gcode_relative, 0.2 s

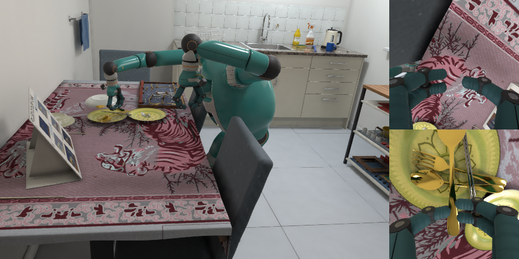R 606 -150 72, -12 -12 -99, -67 -72 17, 7, tips 0 -14 130, 12 10 130, -12 11 130. L 401 498 288, 0 0 -100, 94 34 0, 21, tips 0 20 130, 12 -18 130, -12 -18 130. Base. Camera 760 1609 690, -30 -87 -38, -95 31 6

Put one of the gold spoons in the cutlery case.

T1 G91 G1 X0.0 Y0.0 Z0.0 A0.0 B0.0 C0.0 S0.0
T2 G91 G1 X0.0 Y0.0 Z0.0 A0.0 B0.0 C0.0 S21.5
M100 (base) -4.6 2.3 0.0
